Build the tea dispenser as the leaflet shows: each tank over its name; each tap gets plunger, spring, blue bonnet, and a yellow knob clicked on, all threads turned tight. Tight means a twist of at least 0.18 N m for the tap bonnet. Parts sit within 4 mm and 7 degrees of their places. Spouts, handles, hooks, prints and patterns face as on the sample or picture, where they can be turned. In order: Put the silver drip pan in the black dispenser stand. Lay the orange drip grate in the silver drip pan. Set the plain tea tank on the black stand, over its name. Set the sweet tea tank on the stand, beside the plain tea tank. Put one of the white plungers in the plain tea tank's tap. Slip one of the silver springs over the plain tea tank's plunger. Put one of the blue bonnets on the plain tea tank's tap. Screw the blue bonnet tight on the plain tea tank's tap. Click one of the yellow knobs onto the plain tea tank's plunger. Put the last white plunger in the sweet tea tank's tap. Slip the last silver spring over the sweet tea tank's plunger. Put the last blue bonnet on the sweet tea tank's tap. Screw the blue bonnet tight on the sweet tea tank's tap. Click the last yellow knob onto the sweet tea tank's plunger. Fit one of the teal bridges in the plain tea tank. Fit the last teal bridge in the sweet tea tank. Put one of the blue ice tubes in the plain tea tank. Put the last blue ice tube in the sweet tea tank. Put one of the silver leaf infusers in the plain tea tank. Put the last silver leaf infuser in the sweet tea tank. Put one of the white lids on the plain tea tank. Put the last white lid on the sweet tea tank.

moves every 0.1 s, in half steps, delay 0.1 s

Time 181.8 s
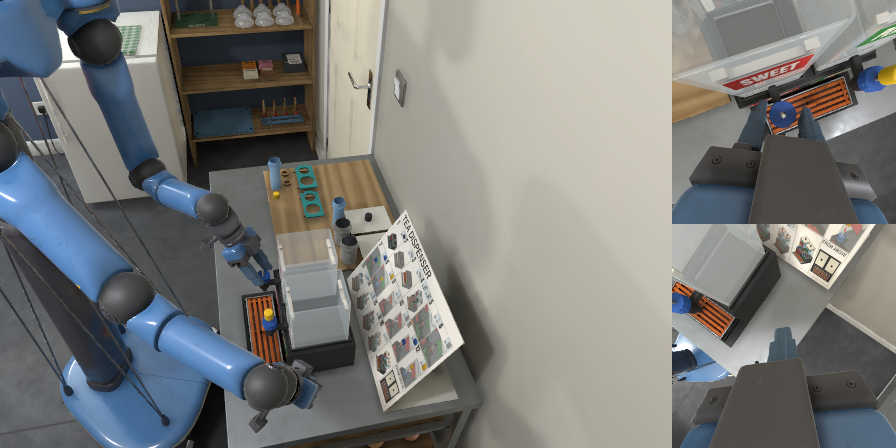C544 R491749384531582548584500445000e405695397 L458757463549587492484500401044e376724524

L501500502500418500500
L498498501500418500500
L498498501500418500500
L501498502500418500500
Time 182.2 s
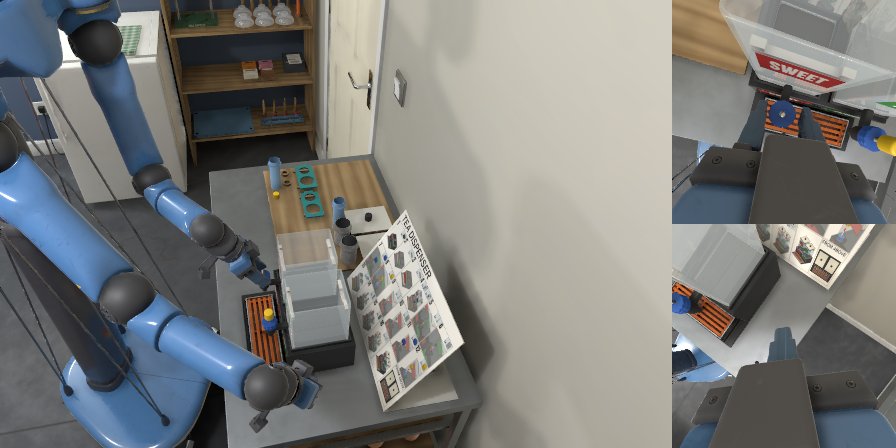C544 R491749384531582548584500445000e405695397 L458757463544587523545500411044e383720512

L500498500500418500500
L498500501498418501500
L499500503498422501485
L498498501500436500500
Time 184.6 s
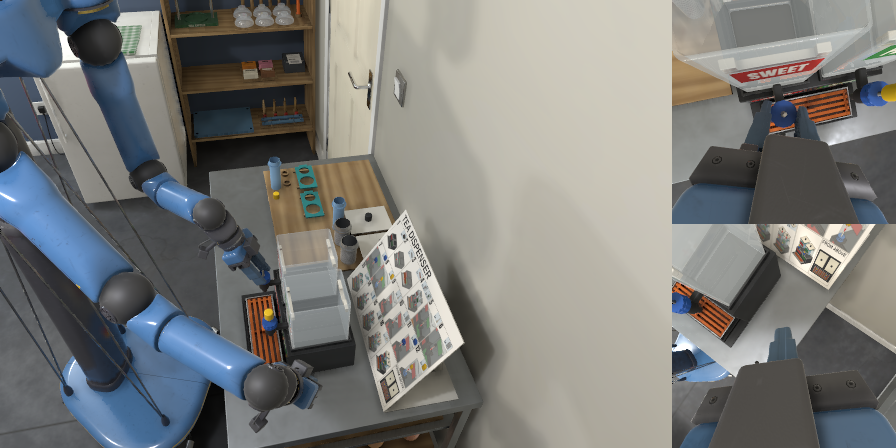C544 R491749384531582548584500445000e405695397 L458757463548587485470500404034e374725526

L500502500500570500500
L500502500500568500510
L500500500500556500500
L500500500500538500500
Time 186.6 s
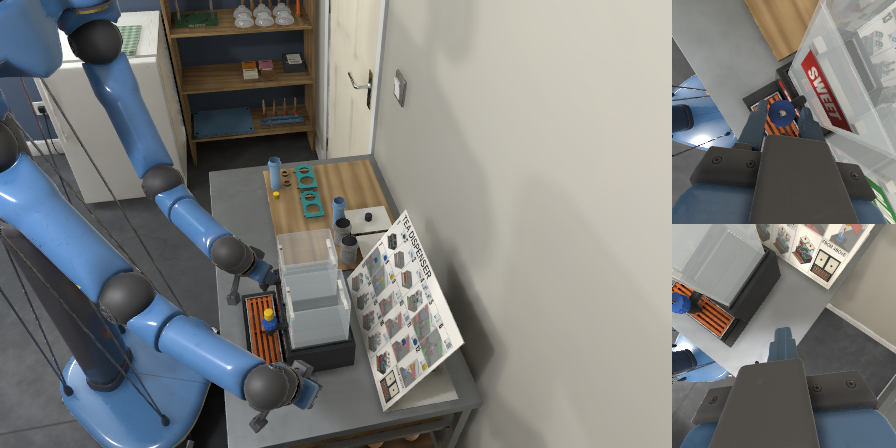C544 R491749383531582548584500445000e405695397 L458757463518587547593500464044e396708497

L498500501498490501500
L500500500498522501500
L498500501500550500500
L498500501500566500500
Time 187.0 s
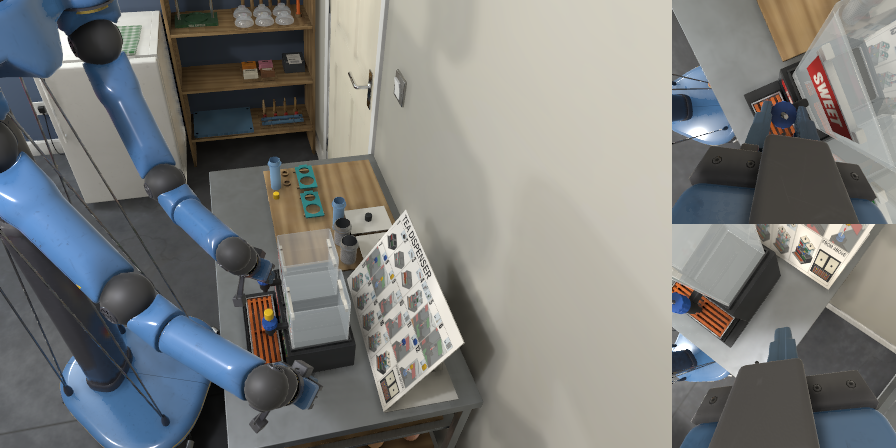C544 R491749384531582548584500445000e405695397 L458757463523587544588500453033e394711499

L500500500500572500500
L500502500500572500500
L500502500500572500500
L500502500500572500500
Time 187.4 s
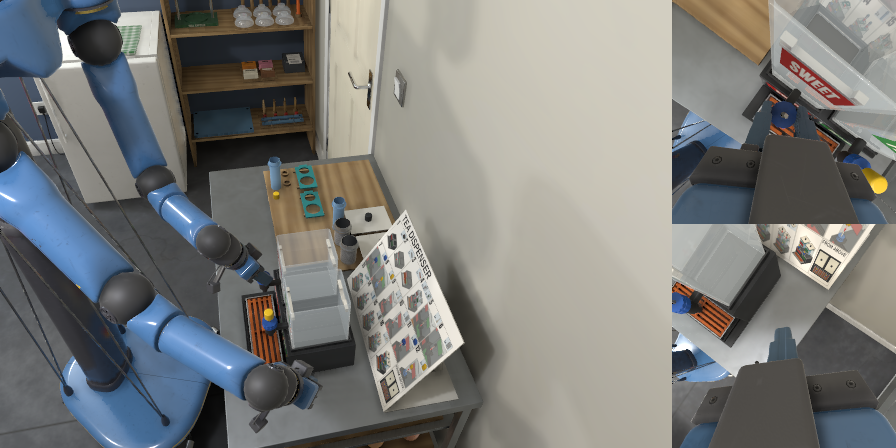C544 R491749384531582548584500445000e405695397 L458757463543587525551500414033e384719510

L500502500500572500500
L500502500500572500500
L498502501500572500500
L498502501500572500500
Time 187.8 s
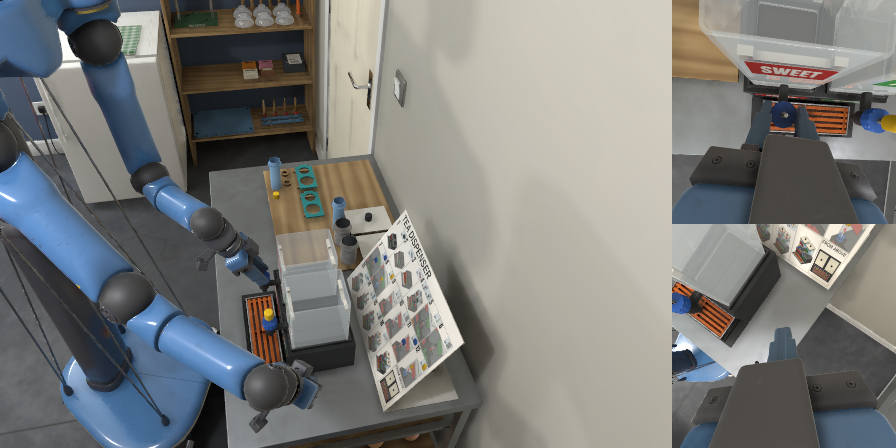C544 R491749384531582548584500445000e405695397 L458757463550587499498500400033e376724522

L500502500500570500500
L500502500501570502500
L500502500501572502500
L498502501500570500511
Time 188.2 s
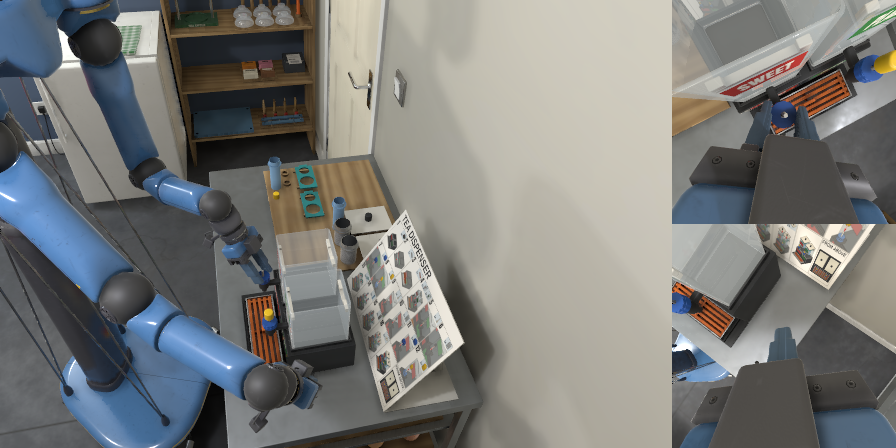C544 R491749384531582548584500445000e405695397 L458757463541587473446500416033e374725528

L498502501500556500500
L500502500500536500500
L502498499500504500500
L500498500500470500500
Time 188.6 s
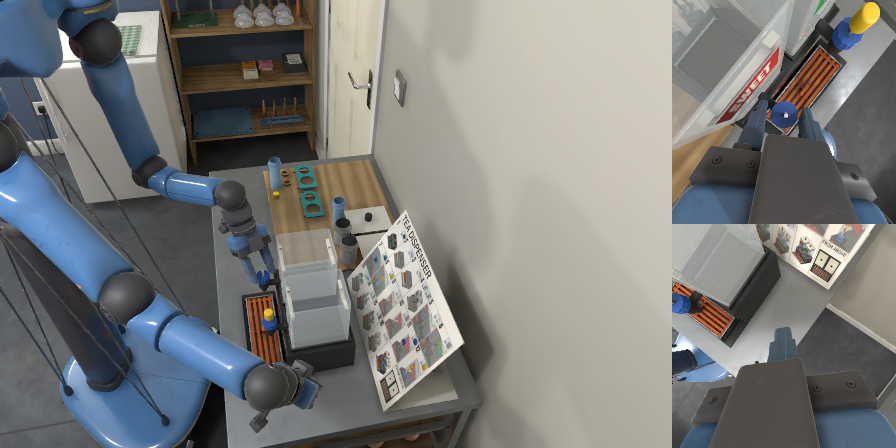C544 R491749384531582548584500445000e405695397 L458758463533587463426499433044e375725529

L498498501502442499500
L500498500502426499500
L502498499500420500500
L501500502500418500500
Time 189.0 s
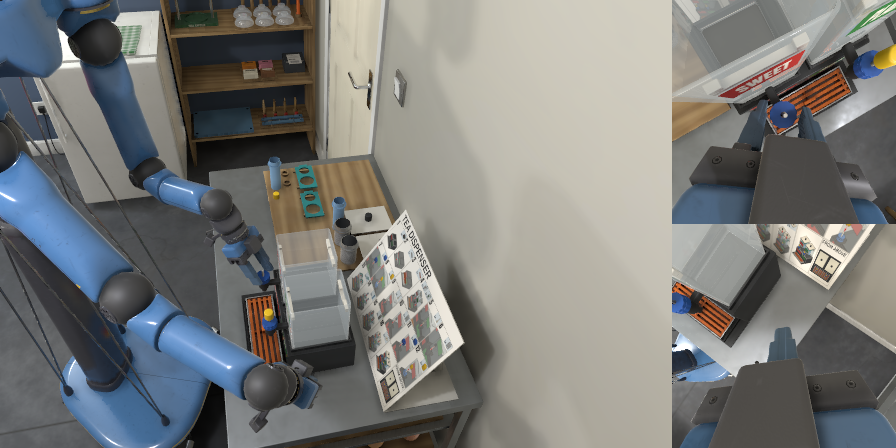C544 R491749384531582548584500445000e405695397 L458757463547587485469500405044e375725526

L501500502500418500500
L500500500500418500500
L500498500500418500500
L498498501500418500500
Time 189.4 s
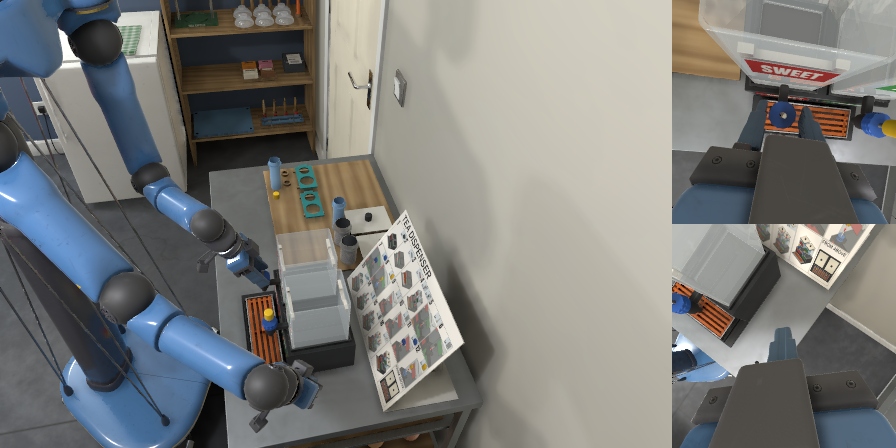C544 R491749384531582548584500445000e405695397 L458757463547587516531500405044e381721515

L499498503500418500500
L499500503500418500500
L500500500500418500500
L500498500499422498485
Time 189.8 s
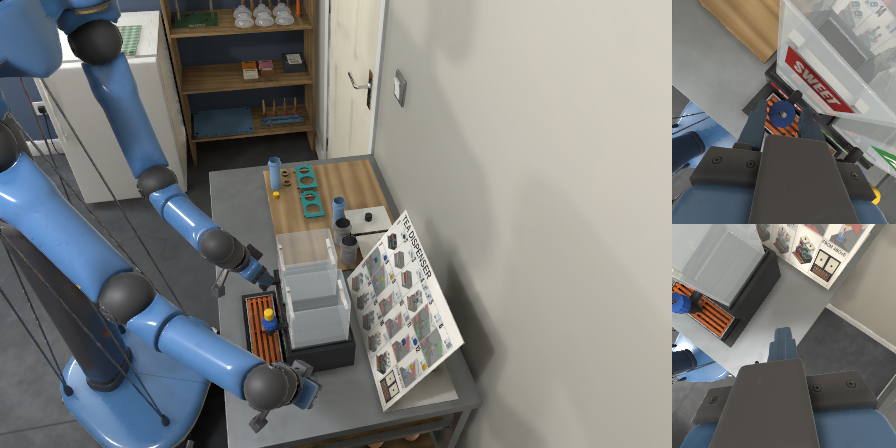C544 R491749383531582548584500445000e405695397 L458757463529587541581500441044e391713502

L498498501497436499500
L498498501498454501500
L498498501500476500500
hold
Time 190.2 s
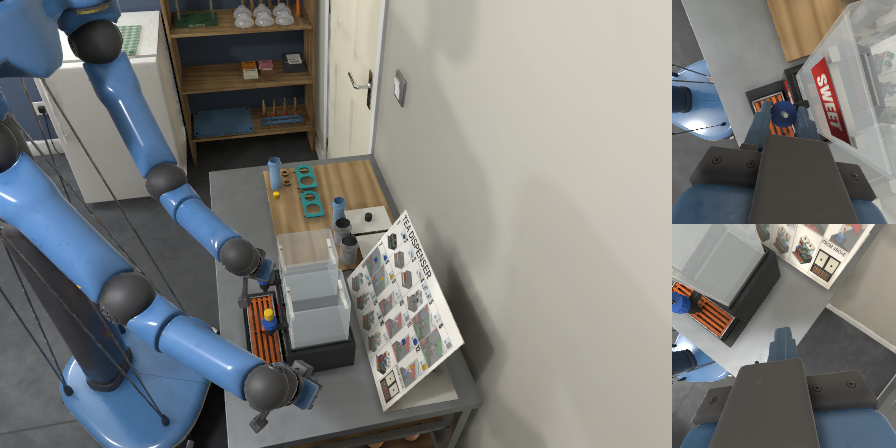C544 R491749383531582548584500445000e405695397 L458757463513587548597500474034e398706496

hold
hold
L500498500
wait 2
L500500500500516500500
L499500498500532500500
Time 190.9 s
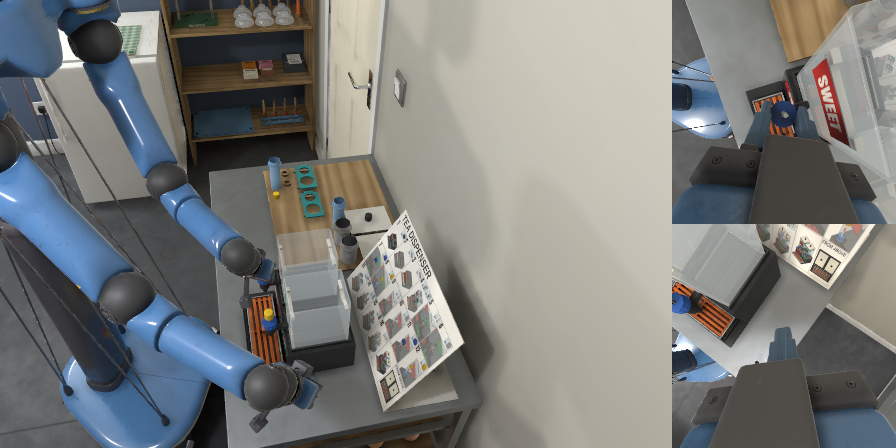C544 R491749383531582548584500445000e405695397 L458757463514587548596500473034e397707496

L500500500500550500500
L500500500500564500500
L498500501500570500500
L500500500500572500500
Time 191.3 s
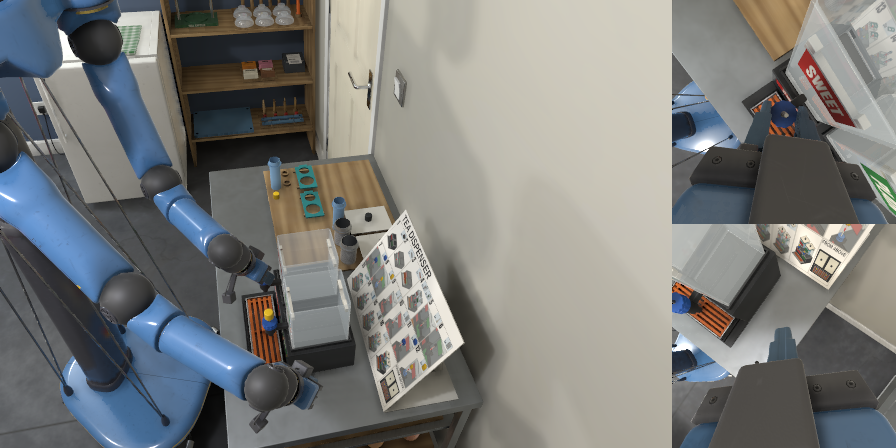C544 R491749383531582548584500445000e405695397 L458757463532587538577500436034e388715504

L500500500500572500500
L500500500500570500500
L500500500500570500500
L500500500500572500500
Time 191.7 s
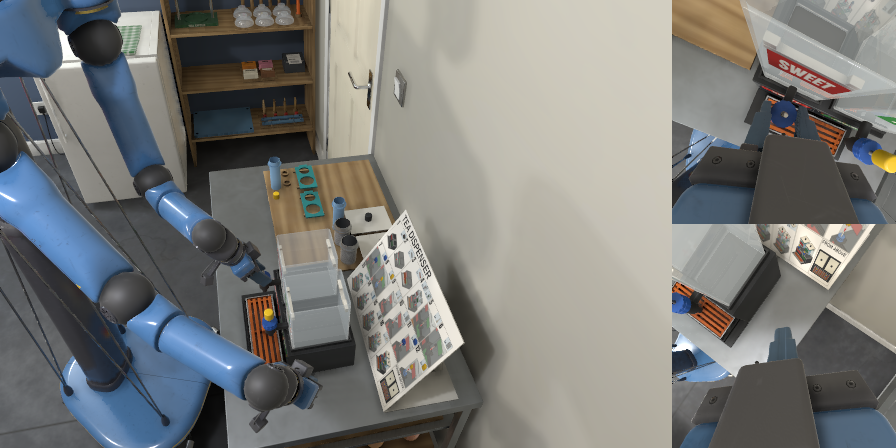C544 R491749384531582548584500445000e405695397 L458757463547587516532500405034e380722516

L500502500500572500500
L500502500500572500500
L498502501500572500500
L498502501500570500500
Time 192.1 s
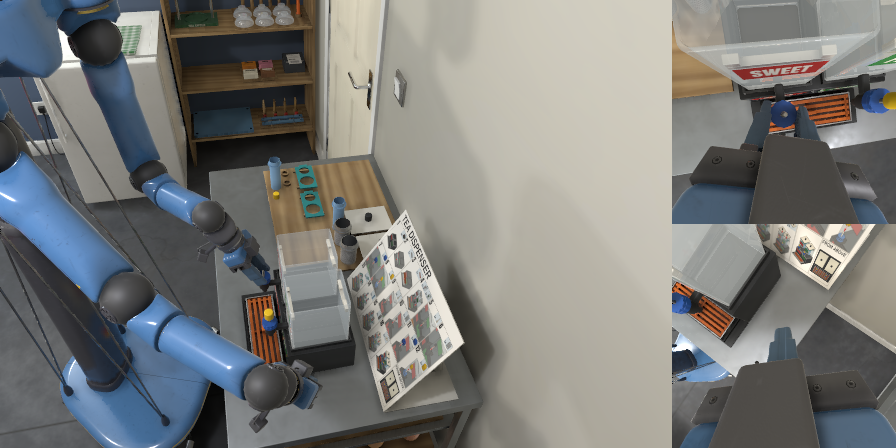C544 R491749384531582548584500445000e405695397 L458757463548587489477500403034e374725526

L500502500500570500500
L500502500500568500510
L500500500500556500500
L500500500501538502500
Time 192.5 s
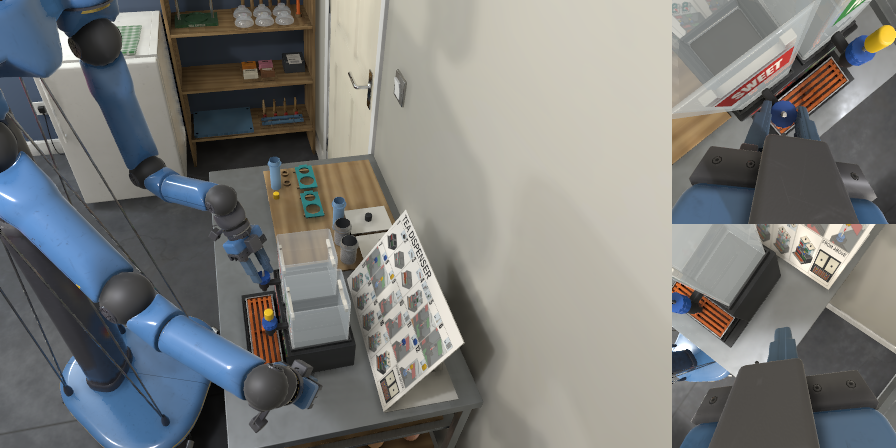C544 R491749384531582548584500445000e405695397 L458758463537586466432500427034e374725530

L500500500501504502500
L500500500500470500500
L499500498500444500500
L500498500500426500500
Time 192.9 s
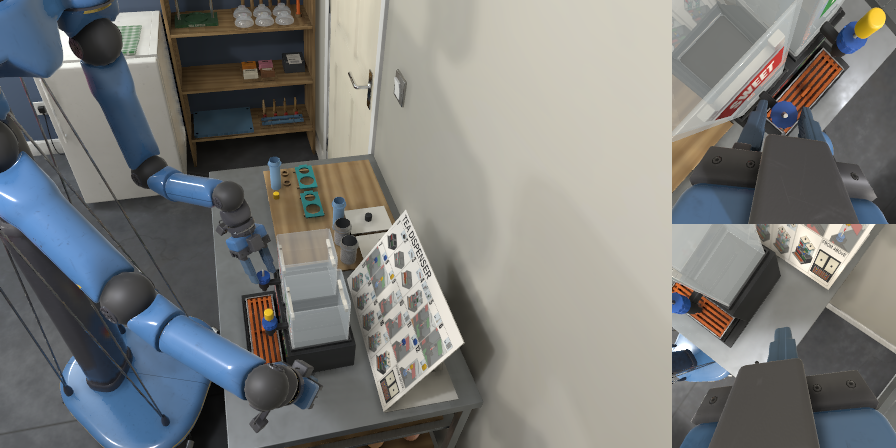C544 R491749384531582548584500445000e405695397 L458758463538587468436499423044e374725529

L500498500502418499500
L500500500502418499500
L501500502500418500500
L501500502498418501500
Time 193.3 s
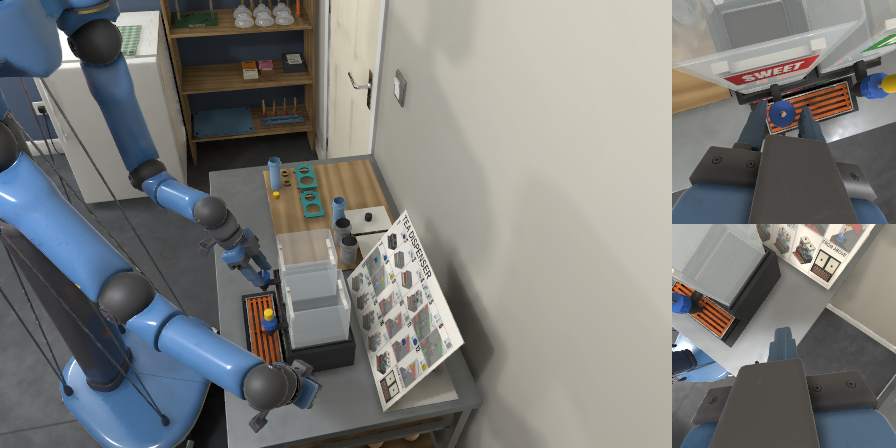C544 R491749384531582548584500445000e405695397 L458758463549587496492500400044e377724521

L500498500500418500500
L500498500500418500500
L498498501500418500500
L499500503500418500500
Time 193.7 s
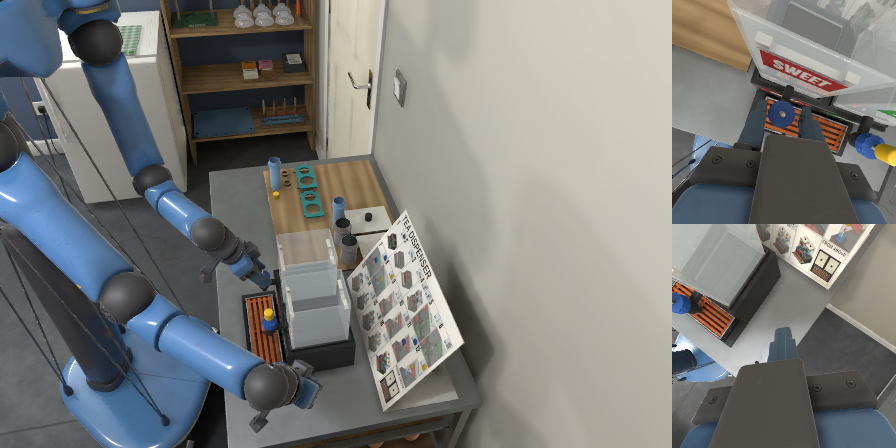C544 R491749384531582548584500445000e405695397 L458758463542587526553500415044e385718508

L501500502500420500500
L500498500500422500485
L498498501498436501500
L498498501497458499500
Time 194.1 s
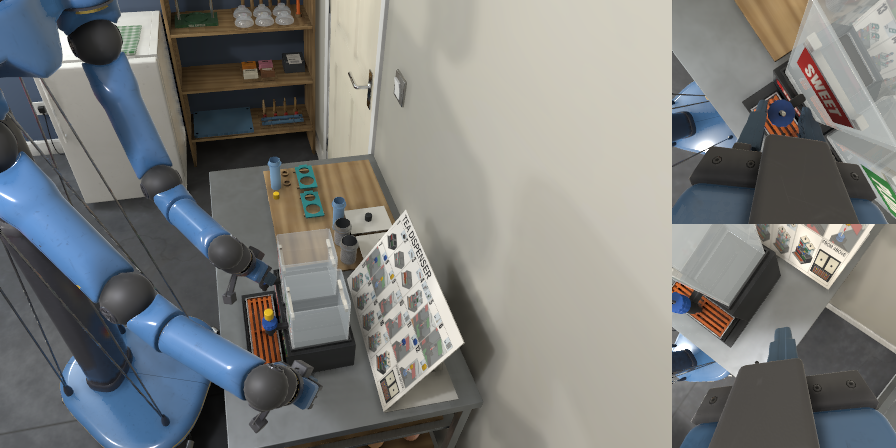C544 R491749383531582548584500445000e405695397 L458757463520587546591500459044e396708497

L498500501499490498500
L500500500500524500500
L498500501500550500500
L498500501500566500500
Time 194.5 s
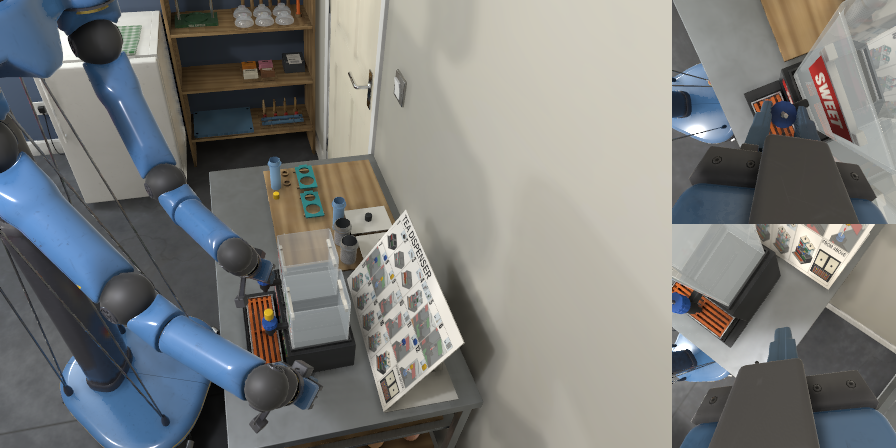C544 R491749383531582548584500445000e405695397 L458757463521587545591500458034e393711499

L500500500500572500500
L500500500500572500500
L500500500500570500500
L500500500500572500500
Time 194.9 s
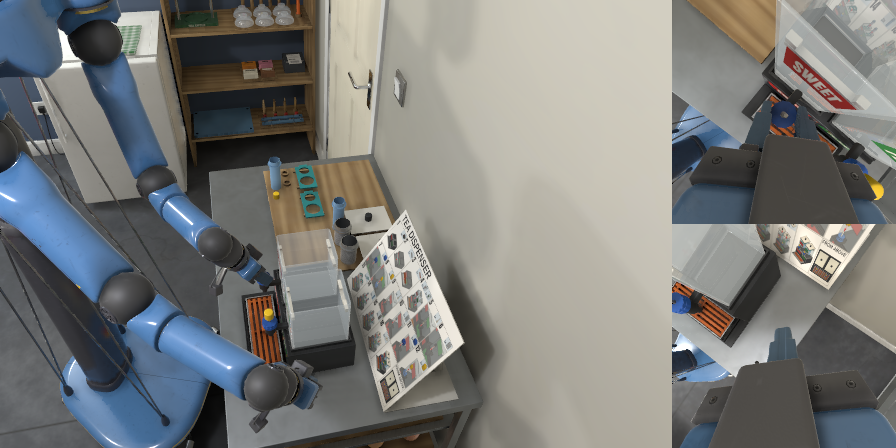C544 R491749384531582548584500445000e405695397 L458758463541587528556500417034e384719510

L500500500500572500500
L500500500500570500500
L500500500500570500500
L500502500500572500500
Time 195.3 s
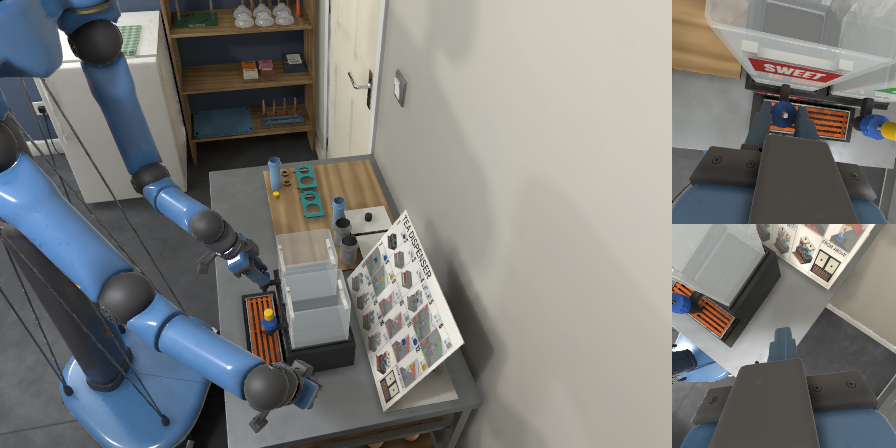C544 R491749384531582548584500445000e405695397 L458758463549587502505500400034e377724522

L500502500500572500500
L498502501500572500500
L500502500500570500500
L500502500500568500511
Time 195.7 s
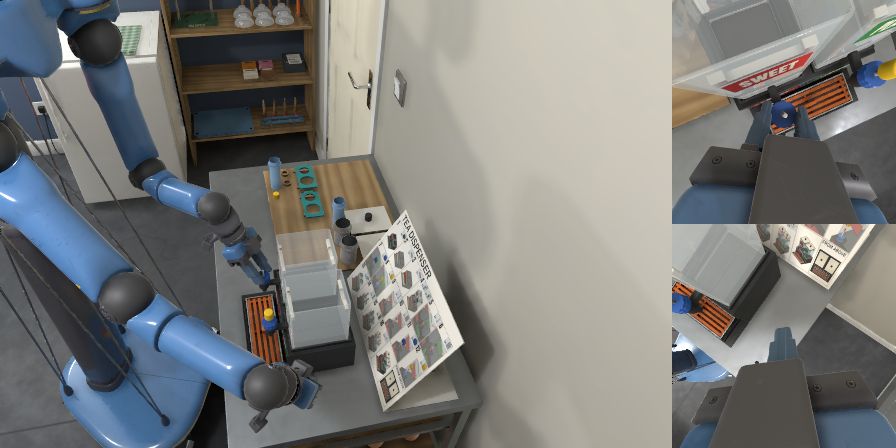C544 R491749384531582548584500445000e405695397 L458758463543587476452500412034e374725529

L500500500500556500500
L500500500500538500500
L500500500502504499500
L500500500502470499500
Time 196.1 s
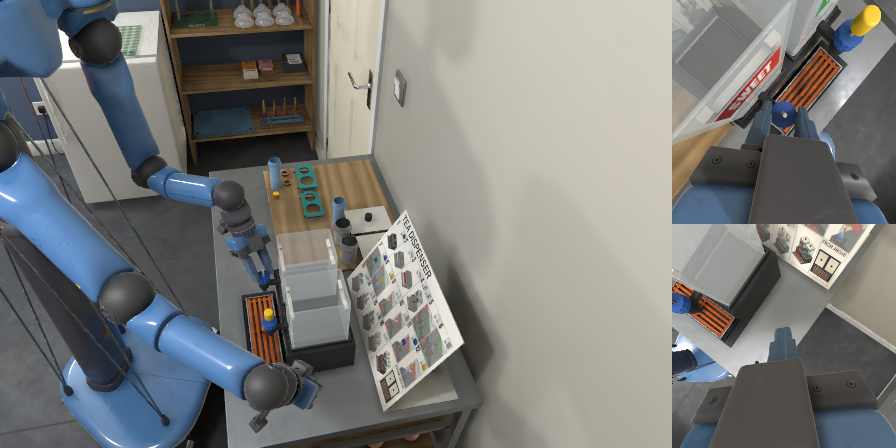C544 R491749384531582548584500445000e405695397 L458758463533587462425500434044e375725530

L500500500500444500500
L500500500500426500500
L500500500500418500500
L500498500500418500500
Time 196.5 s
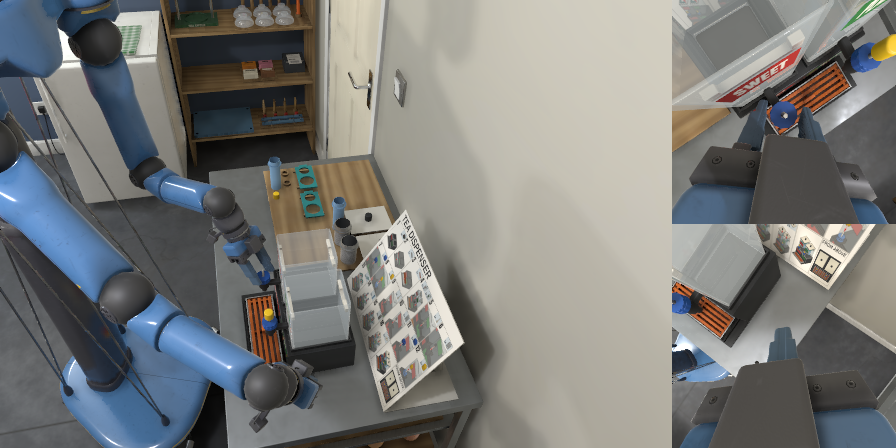C544 R491749384531582548584500445000e405695397 L458758463546587481462500408045e374725526

L501498502500418500500
L501500502500418500500
L501500502500418500500
L498498501500418500500
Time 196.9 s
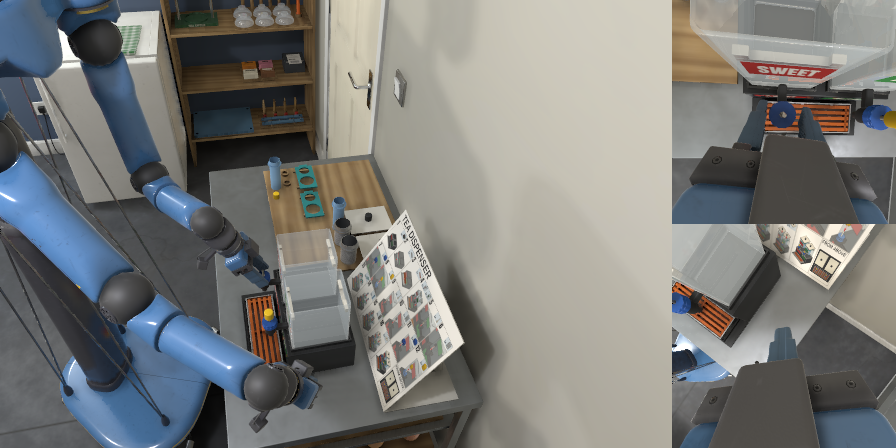C544 R491749384531582548584500445000e405695397 L458758463548587512523500403045e381721515

L498498501498418501500
L498498501498418501500
L501498502500420500500
L500500500500422500485
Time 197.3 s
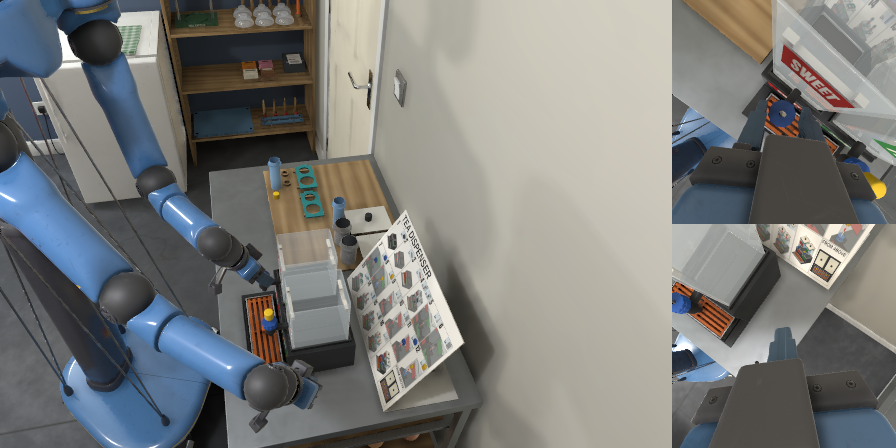C544 R491749383531582548584500445000e405695397 L458758463532587538576500435045e391713502

L498500501500436500500
L498498501500454500500
L498498501498476501500
hold
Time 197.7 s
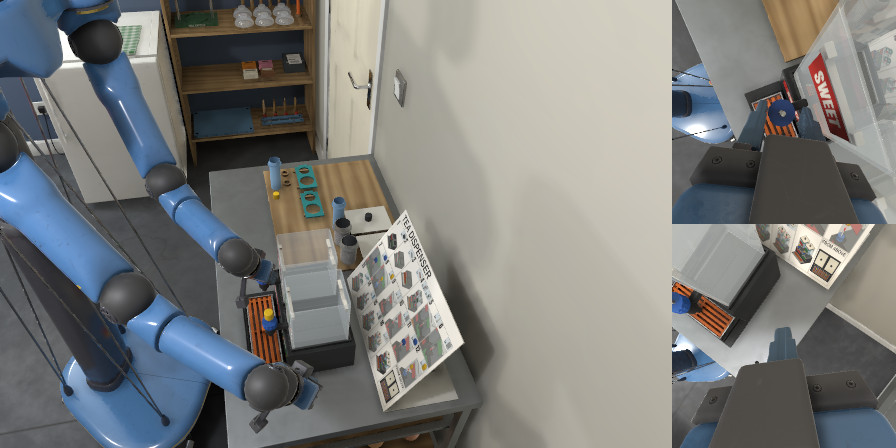C544 R491749383531582548584500445000e405695397 L458758463513587548596500473038e398706496

hold
hold
hold
hold
L500500500499514498500
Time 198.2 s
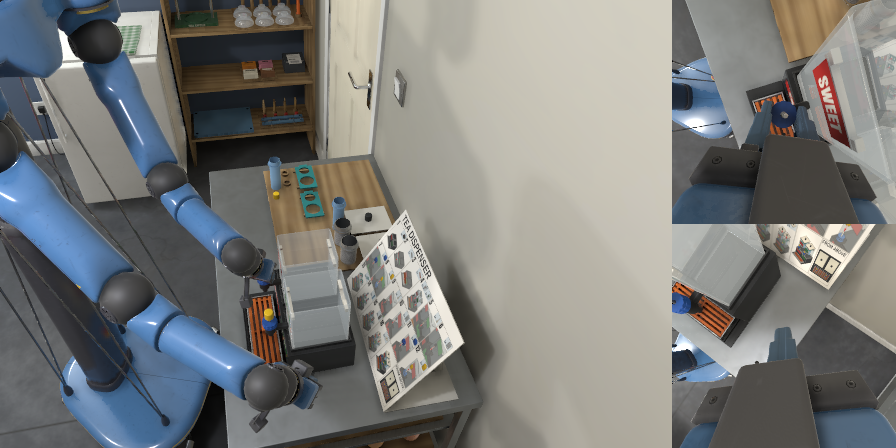C544 R491749384531582548584500445000e405695397 L458758464512587548597500474033e398706496

L499502498499532498500
L499502498500552500500
L500502500500566500500
L498502501500570500500
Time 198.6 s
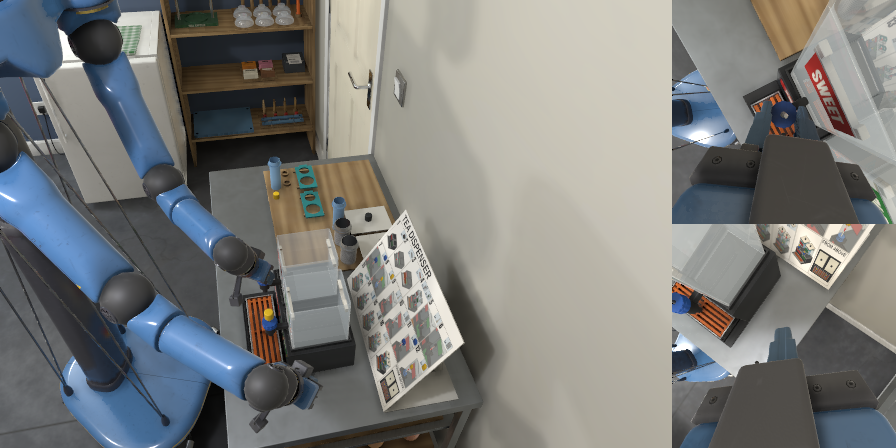C544 R491749384531582548584500445000e405695397 L458758463526587542585500447033e391713502

L498502501500572500500
L500502500500572500500
L500502500500572500500
L500502500500572500500
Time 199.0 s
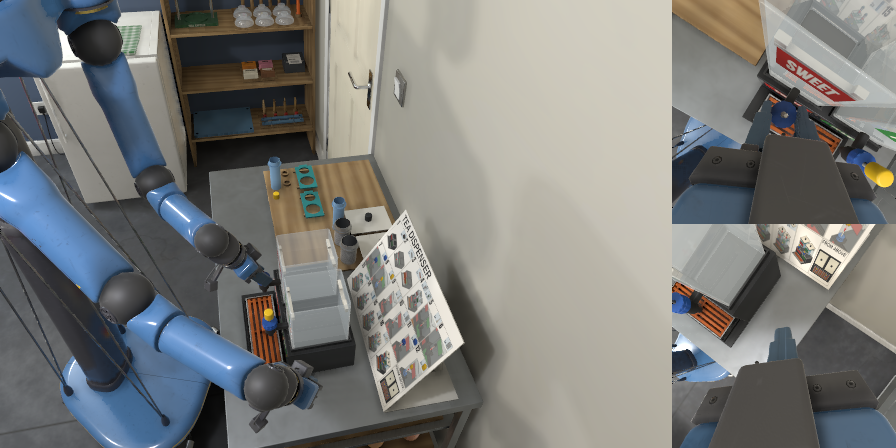C544 R491749384531582548584500445000e405695397 L458758463544587522545500411033e382720513

L500502500500572500500
L500502500500572500500
L499502503500572500500
L499502503500572500500
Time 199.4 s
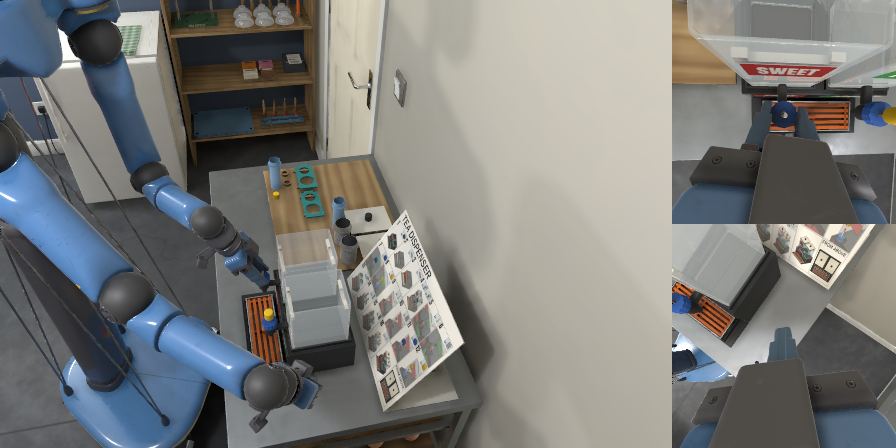C544 R491749384531582548584500445000e405695397 L458758463549587495491500400033e375724524

L498502501500570500500
L500502500500570500500
L500502500500568500511
L500502500500556500500
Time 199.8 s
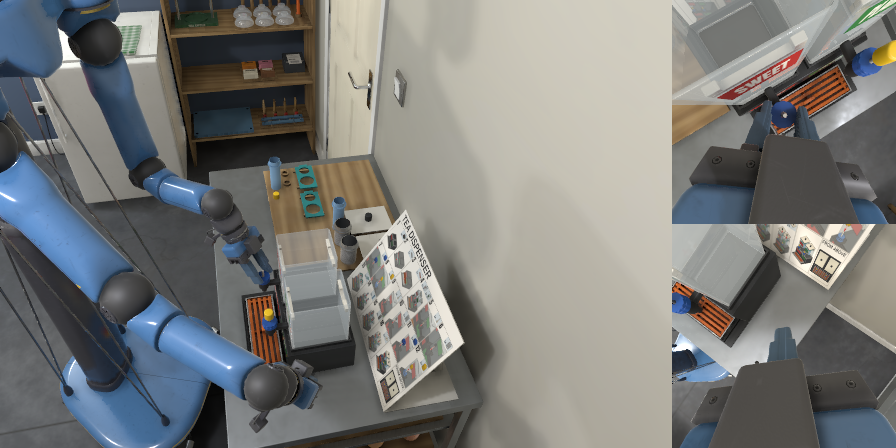C544 R491749384531582548584500445000e405695397 L458758463540587470441500419033e374725529

L500502500500538500500
L500500500500504500500
L500498500500470500500
L500498500500444500500
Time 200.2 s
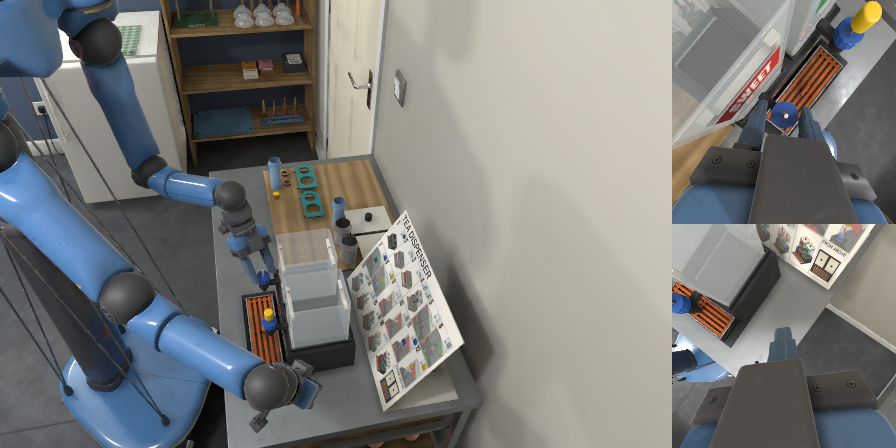C544 R491749384531582548584500445000e405695397 L458758463535587464429500430044e374725529

L500500500500426500500
L500500500500420500500
L500498500500418500500
L501500502501418502500
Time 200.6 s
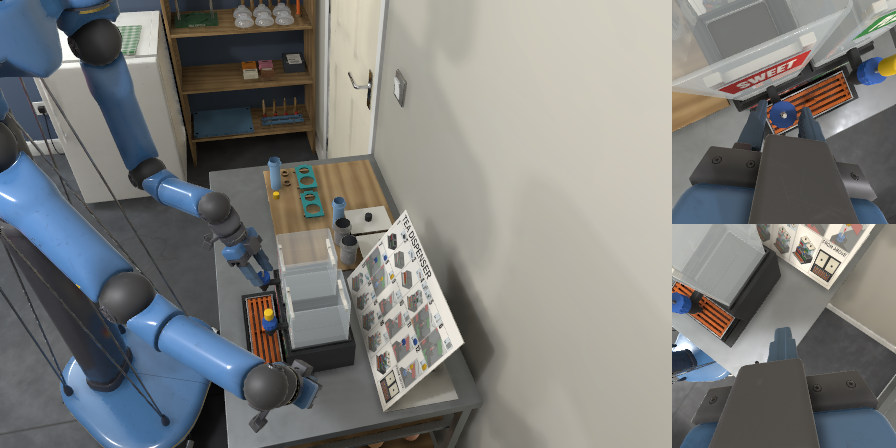C544 R491749384531582548584500445000e405695397 L458758463548587488476500403044e375724524

L501500502500418500500
L500498500500418500500
L498498501500418500500
L498498501500418500500
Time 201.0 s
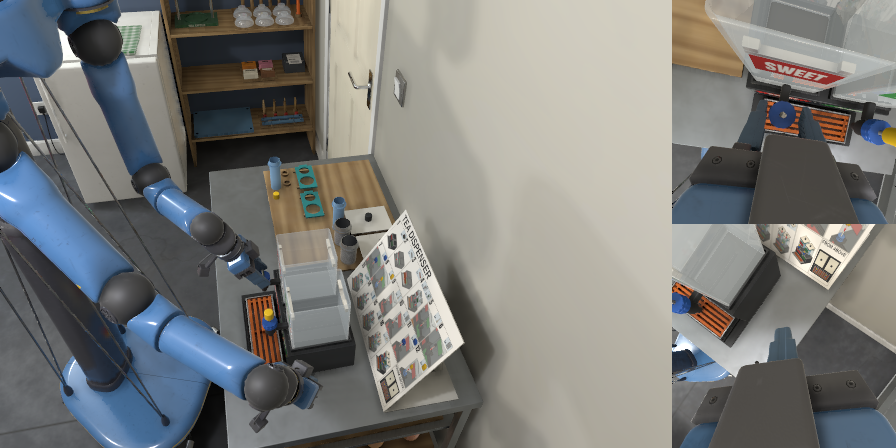C544 R491749384531582548584500445000e405695397 L458758463546587519538500408044e383720512

L498500501500418500500
L501498502500418500500
L501498502498422501482
L498498501498436501500
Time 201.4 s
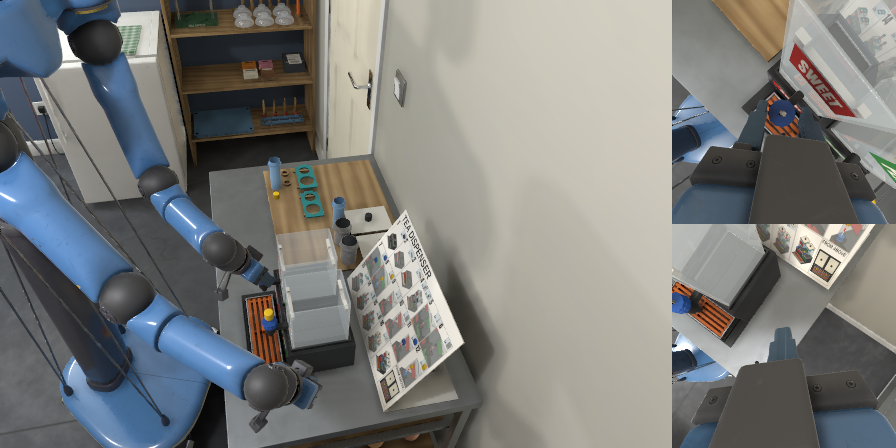C544 R491749383531582548584500445000e405695397 L458758463526587543585500448044e394710499

L498500501500454500500
L498500501499476498500
hold
hold
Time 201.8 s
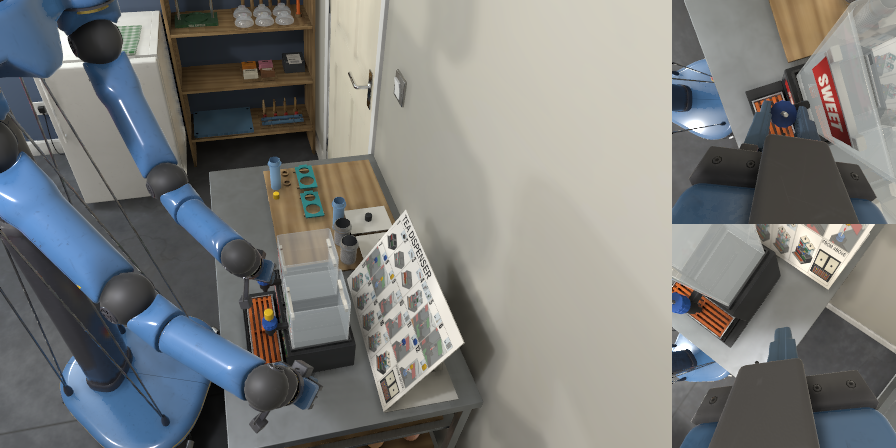C544 R491749383531582548584500445000e405695397 L458758463513587548597500474034e398706496

L500500500500516500500
L500500500500534500500
L500500500499552498500
L500500500499564498500
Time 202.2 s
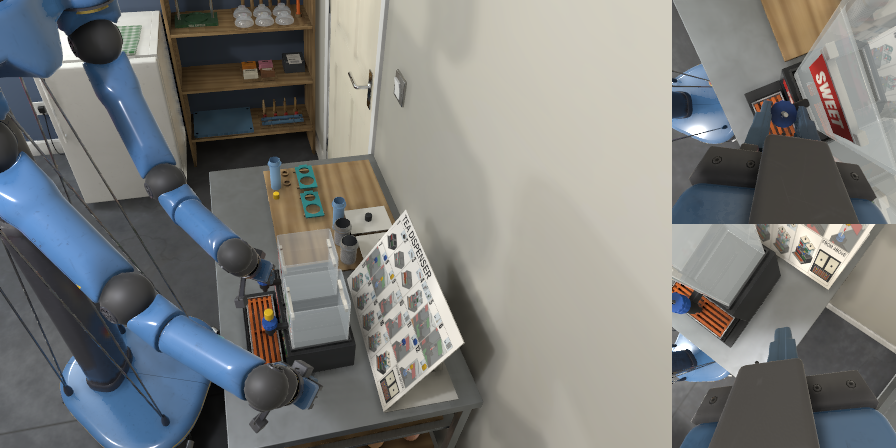C544 R491749383531582548584500445000e405695397 L458758463521587545591500458034e393711499

L500500500500570500500
L500500500500572500500
L500500500499570498500
L499500498500570500500
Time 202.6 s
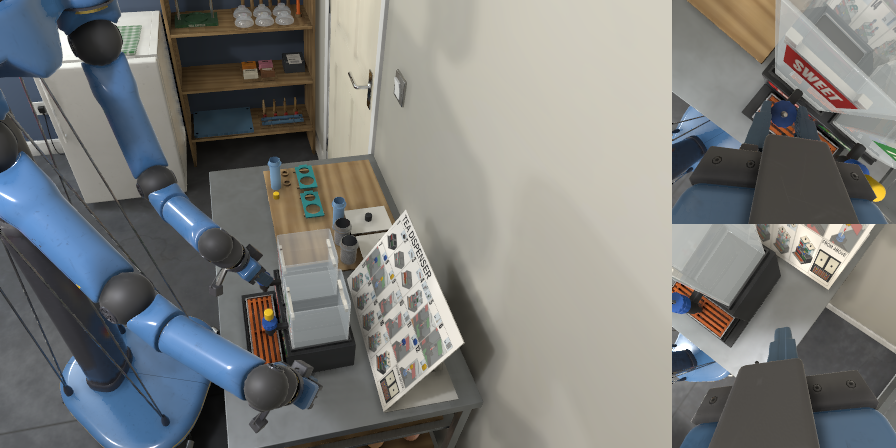C544 R491749384531582548584500445000e405695397 L458758463541587528556500417034e384719510

L500502500500572500500
L500502500498572501500
L498502501498570501500
L499502498500572500500
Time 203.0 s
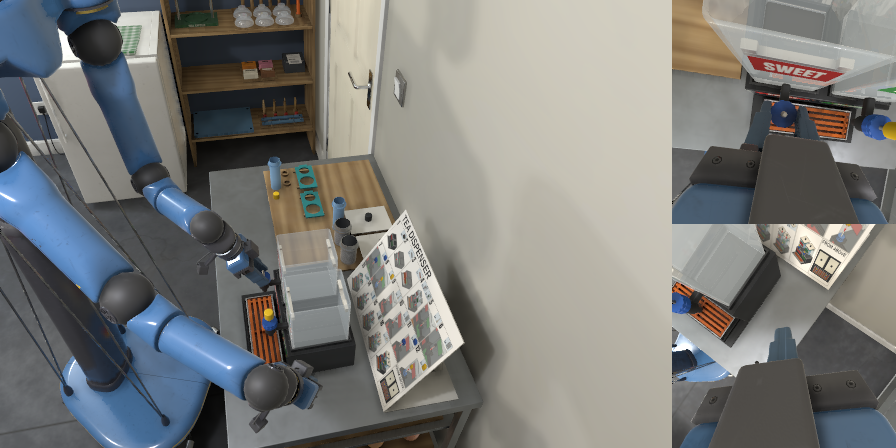C544 R491749384531582548584500445000e405695397 L458758463549587503505500400034e377724522

L499502498500574500500
L500500500500476500500
hold
hold
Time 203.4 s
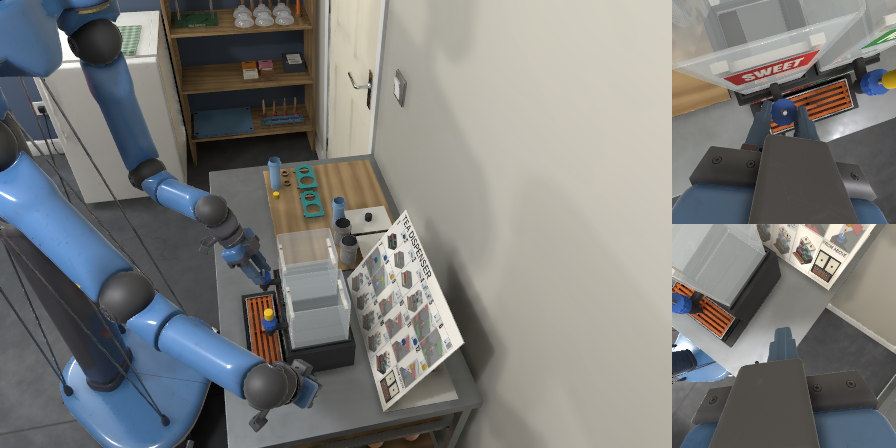C544 R491749384531582547584500445000e405695397 L457758463549587495490500400032e376724523

hold
hold
L505502504500510500500
L506504504500522500500
